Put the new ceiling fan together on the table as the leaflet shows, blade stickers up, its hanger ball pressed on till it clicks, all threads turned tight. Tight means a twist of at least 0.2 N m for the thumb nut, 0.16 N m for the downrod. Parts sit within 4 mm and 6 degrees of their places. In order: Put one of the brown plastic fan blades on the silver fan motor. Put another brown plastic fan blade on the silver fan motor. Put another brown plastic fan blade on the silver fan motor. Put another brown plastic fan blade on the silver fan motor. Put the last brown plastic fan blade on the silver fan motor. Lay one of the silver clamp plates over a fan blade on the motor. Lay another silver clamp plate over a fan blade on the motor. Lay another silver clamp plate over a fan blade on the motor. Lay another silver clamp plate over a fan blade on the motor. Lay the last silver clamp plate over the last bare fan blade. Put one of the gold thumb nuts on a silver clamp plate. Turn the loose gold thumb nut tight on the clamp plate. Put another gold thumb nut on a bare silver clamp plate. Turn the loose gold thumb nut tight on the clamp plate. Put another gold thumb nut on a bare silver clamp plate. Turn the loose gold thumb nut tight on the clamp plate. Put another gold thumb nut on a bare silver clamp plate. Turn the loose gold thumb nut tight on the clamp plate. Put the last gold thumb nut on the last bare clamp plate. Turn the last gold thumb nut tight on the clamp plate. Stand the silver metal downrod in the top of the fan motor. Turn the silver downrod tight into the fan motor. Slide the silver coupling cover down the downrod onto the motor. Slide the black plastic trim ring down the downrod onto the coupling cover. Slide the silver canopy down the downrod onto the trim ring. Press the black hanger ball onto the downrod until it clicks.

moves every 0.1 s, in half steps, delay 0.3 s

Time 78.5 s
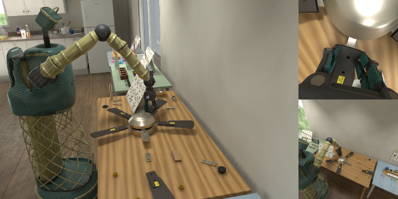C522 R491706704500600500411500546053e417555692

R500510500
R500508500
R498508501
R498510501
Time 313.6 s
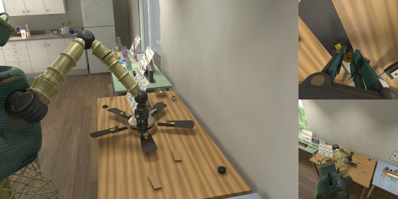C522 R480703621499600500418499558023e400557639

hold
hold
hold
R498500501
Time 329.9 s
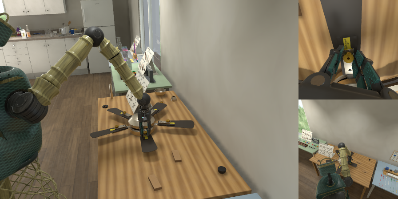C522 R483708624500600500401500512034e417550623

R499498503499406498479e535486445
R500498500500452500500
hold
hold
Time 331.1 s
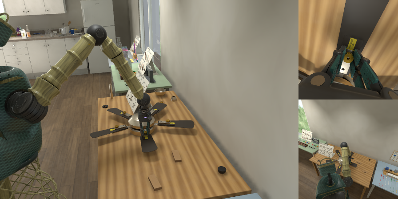C522 R483708623500600501400500491023e422547615

R500500500499616503500
R500500500498618501500e454544561
R500500500498616501500
R500500500498612501500
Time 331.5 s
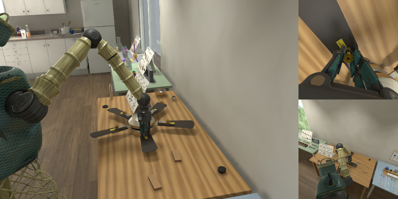C522 R483708623500600501429499570023e412554629

R500500500498610501500
R500500500498610501500e468540537
R500500500498610501500
R500500500498606501500
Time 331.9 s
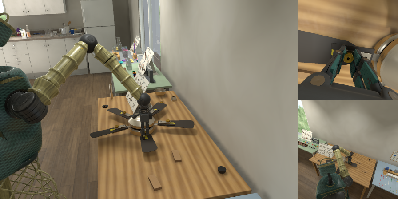C522 R483708623500600501507499600023e402563641

R498502501498606501500
R498502501499606503500
R498502501499604503500e483530520
R500502500499606503500
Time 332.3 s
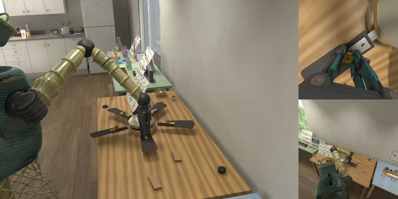C522 R483708623500600501577499563023e396571648

R500502500499606503500
R498502501499606503500
R498502501499606503500
R498502501501606502500
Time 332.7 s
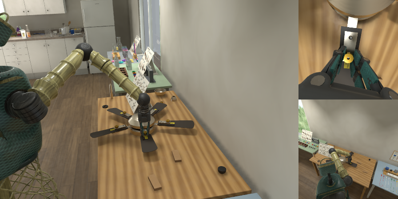C522 R483708623501600501599499490023e392578653

R498502501501604502500
R500502500501604502500
R500502500501606502500
R498502501501598502500
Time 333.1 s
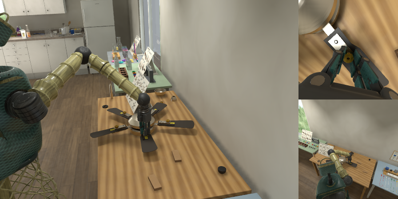C522 R483708623501600500563500422023e388584657

R498502501501562502500
hold
hold
hold
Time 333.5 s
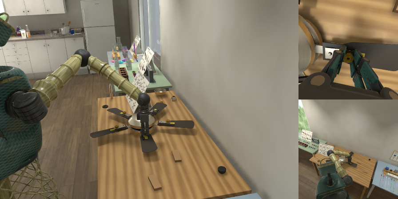C522 R483708623500600500495500400023e386588659

R500502500501500502512e512484492
R500502500501494502500e522466483
R500500500501460502500e524456478
R499498498500424500500e513476488
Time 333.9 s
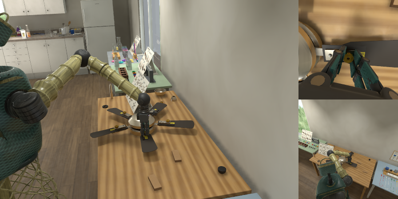C522 R483708623500600500491500400023e386589659

R498498501500406500500
R498500501500398500500
R500498500502398499500
R499500498502396499500
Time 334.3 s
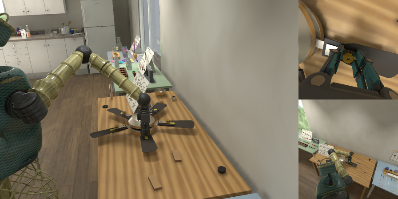C522 R483709623500600500528500404035e389582656

R499498498500396500500
R499498503500396500500
R501498502500396500500
R499500498500394500500
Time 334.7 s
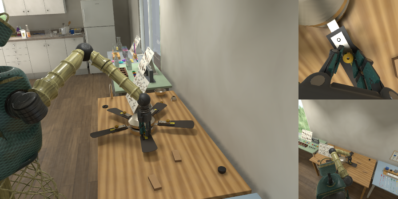C522 R483709623500600501587501451035e392578653

R500500500502392499500
R500498500502392499500e526462471
R500498500499392498500
R500498500500390500500
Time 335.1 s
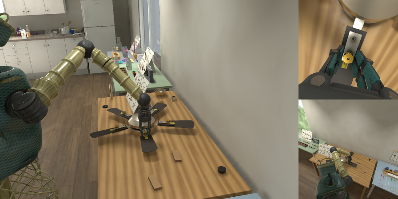C522 R483709623499600500596501528035e395573649

R498500501500388500500e535458458
R500498500502386499500
R499498498502386499500
R500498500502386499500
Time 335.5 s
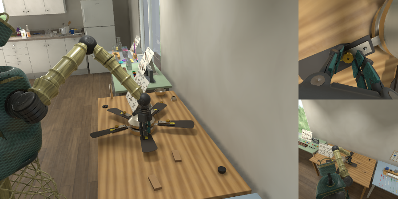C522 R483709624499600500545500589035e401565643

R499498503500386500500e545460442
R498500501500388500500
R499498498502386499500
R499498498502386499500e549470434
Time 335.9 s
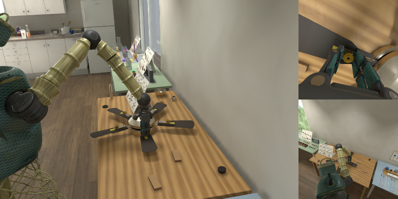C522 R483709624500600500462499592035e410556632

R500498500500388500500e547476435
R501498502500388500500
R500500500500386500500
R498498501500390500500
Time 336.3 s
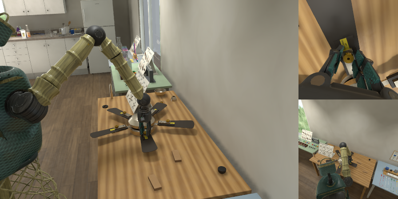C522 R483709623500600501405500532035e420549619

R498500501500396500479
R498500501502424499500
R500498500502466499500
hold
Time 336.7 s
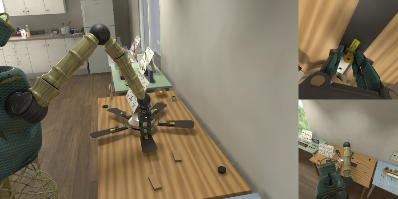C522 R483709624500600500413500450035e428545606

hold
R501498502500532500500
R500498500500578500500
R501498502498606501500
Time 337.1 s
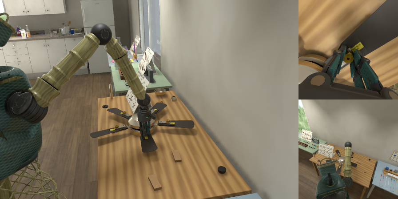C522 R483709623500600501428500430023e431545602

R501498502498614501500
R500498500498616501500
R500498500498616501500e449526573
R500498500498616501500
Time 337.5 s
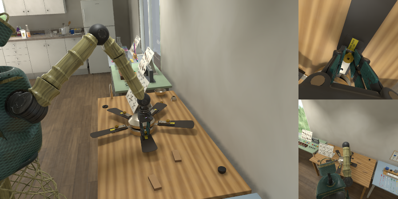C522 R483709623500600501402500481023e426546609

R500500500499616503500e449536571
R500500500499614503500
R500500500499616503500e451544566
R500500500499614503500
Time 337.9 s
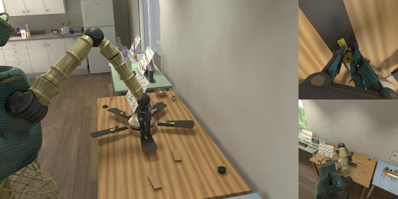C522 R483709623500600501422499562023e416551623

R500500500498614501500e458546553
R500500500498612501500
R500500500498610501500
R500500500499610503500e468542539
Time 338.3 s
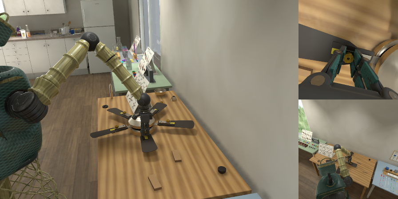C522 R483709623500600501496499600023e406559637

R500500500499610503500
R500500500499608503500
R498500501496606501500e475538527
R498500501496604501500
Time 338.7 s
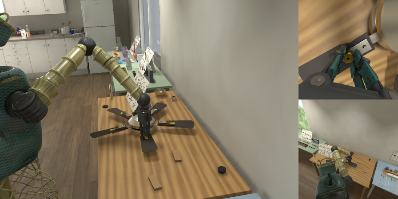C522 R483709623500600501571499570023e399568646

R498500501499604503500
R500500500499604503500
R500500500499604503500
R500500500499606503500
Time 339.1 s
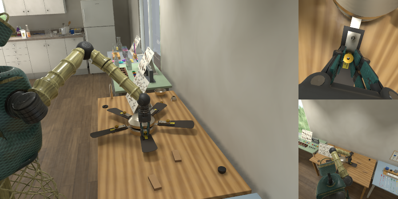C522 R483709623500600501600500499023e393575651

R498500501499606503500e489522512
R498500501499604503500
R500500500501602502500
R498500501501604502500
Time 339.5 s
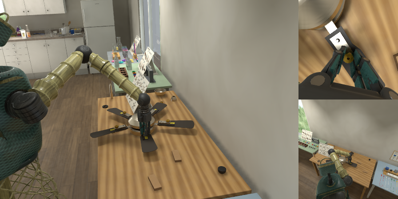C522 R483709623500600500570500429023e389582655

R500500500501584502500
R498500501501544502500
hold
hold
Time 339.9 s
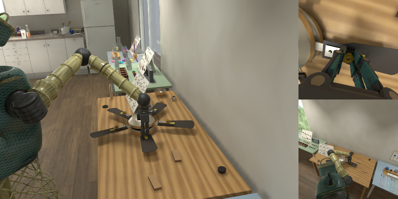C522 R483709623500600500502500400023e387586658

R500500500500500500512e508488493
R500500500500492500500e512480490
R500500500500454500500e515476487
R499500498500416500500
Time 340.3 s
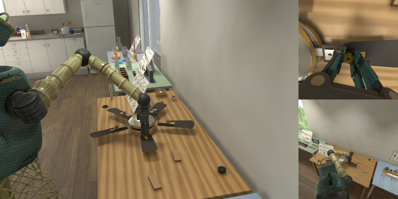C522 R483709623500600500490500400023e387587658

R498500501500398500500
R498500501500394500500
R500500500500394500500
R500500500500394500500
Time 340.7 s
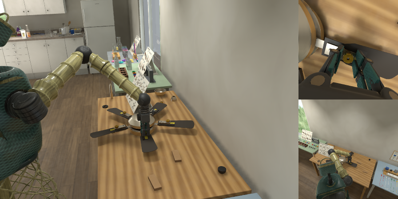C522 R483709623500600500532500405035e389583656

R500500500500396500500e519470481
R498500501500394500500
R500500500500394500500
R500500500500396500500e525466473
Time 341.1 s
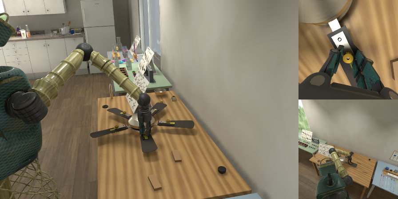C522 R483709624500600500590500456035e392578653

R500500500502394499500
R499498498502392499500
R498500501500390500500
R501500502500388500500e534462462
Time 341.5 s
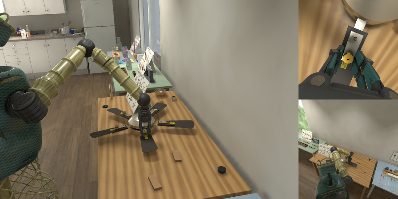C522 R483709624500600500595500533035e397571648

R500500500500390500500
R499500498500390500500e539458450
R498500501500390500500
R498500501502390499500
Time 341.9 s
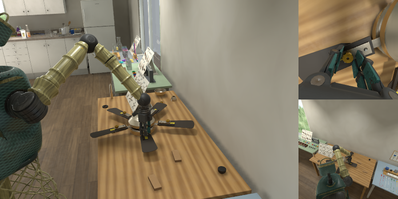C522 R483709624500600500540500592035e403563640

R498500501502390499500e546464441
R500500500500390500500e547466437
R501500502500390500500
R500500500500390500500
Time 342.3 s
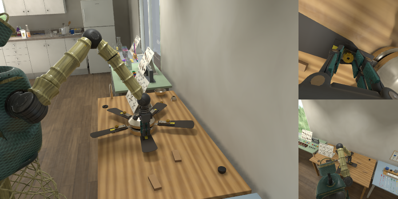C522 R483709623500600500459500591035e412554629

R499500498500390500500
R499500498500390500500e547482435
R500500500500392500500
R500498500502398499500
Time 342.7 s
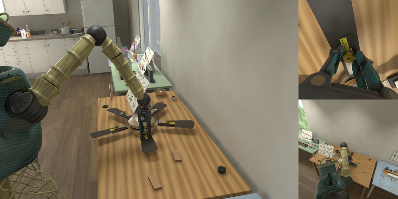C522 R483709624500600500405500532035e421548617

R500498500500416500479
R498500501500454500500
hold
hold
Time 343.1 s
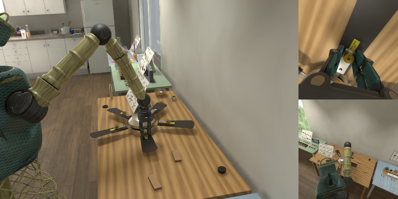C522 R483709623500600501410500456035e430545604

R500500500500518500500
R500500500501560502500
R500500500501596502500
R499500503500612500500
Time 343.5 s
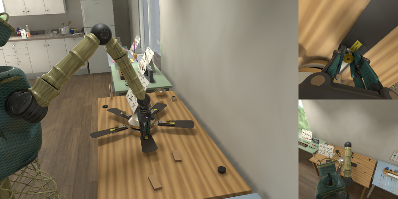C522 R483709623500600500416500446023e431545603

R499500503498612501500
R501500502498612501500
R500500500500600500500e461524554
R500500500500570500500
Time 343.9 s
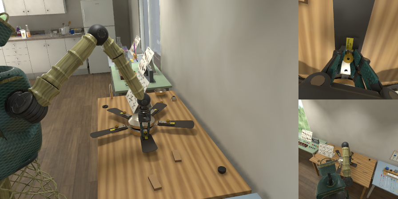C522 R483709623500600501401500512023e425547612

R500500500500548500500
R500500500500540500500
R501500502500538500500
R501500502500536500500
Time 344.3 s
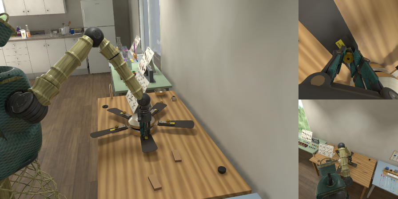C522 R483709623500600501427500568023e416551624

R501500502500548500500e484516524
R500500500498576501500
R500500500499600503500e463538549
R501502502500610500500
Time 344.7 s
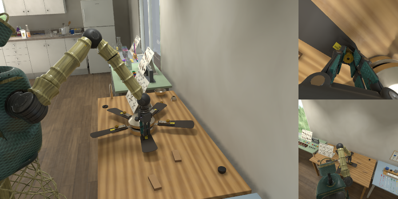C522 R483709623500600501450500586023e412554629

R500502500500598500500
R500502500500570500500
R500502500498548501500e486516517
R500502500498538501500
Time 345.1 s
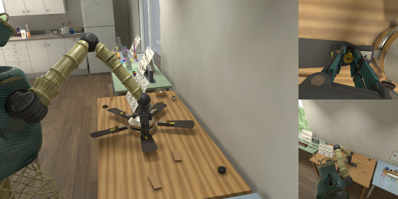C522 R483709623500600501519499598023e405561638

R500502500500538500500
R500502500500538500500
R500502500500548500500
R500502500500576500500
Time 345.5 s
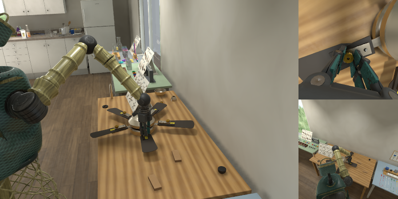C522 R483709623500600500553500584023e401565643

R500502500498590501500
R500502500500570500500
R500502500500546500500
R500502500500538500500e495508506
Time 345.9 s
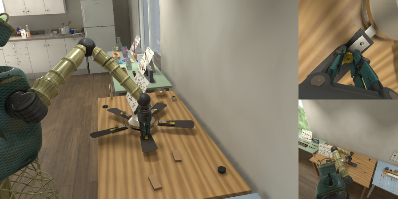C522 R483709623500600500586500552023e398569647

R500502500500536500500
R500502500500536500500
R500502500500542500500
R500502500498568501500
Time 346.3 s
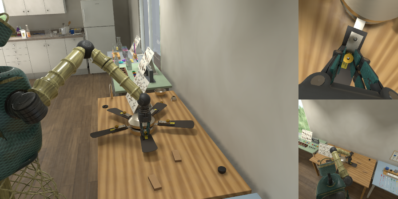C522 R483709624500600501598500518023e395573650

R498502501498592501500
R498502501501604502500
R498502501501604502500e493520511
R500502500501578502500
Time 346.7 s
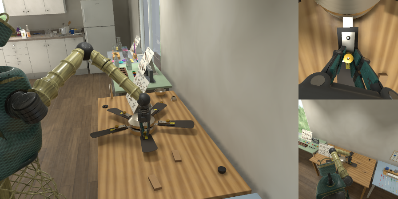C522 R483709624500600500597500476023e393577652

R497502499501552502500
R498502501500540500500
R500500500500488500500
hold
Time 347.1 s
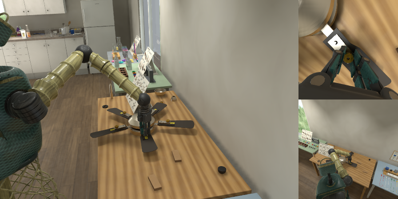C522 R483709624500600500563500423023e390581655

hold
hold
hold
R500500500500526500500e519470481
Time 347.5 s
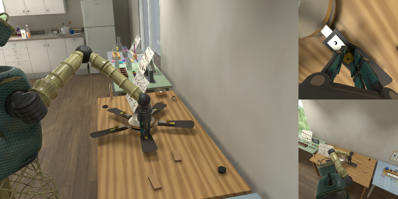C522 R483709624500600500564500423023e390582655

R500500500500550500500e535444466
R500500500501558502500e537444463
R500500500501554502500e522466476
R500500500501544502500
R501500502500534500500
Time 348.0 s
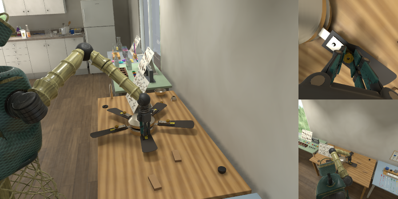C522 R483709624500600500550500413023e393576652

R501500502500526500500
R501500502500520500500
R500500500500516500500
R500500500500512500500
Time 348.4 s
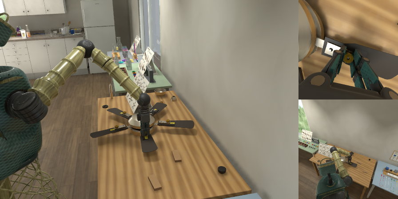C522 R483709623500600500521500402023e395573649

hold
hold
R500500500500504500515
hold
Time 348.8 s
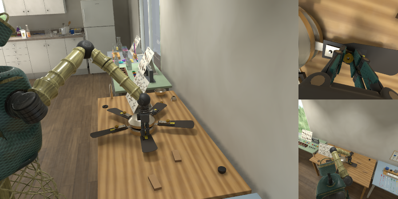C522 R483709623500600500511500401023e395574650

hold
hold
hold
hold
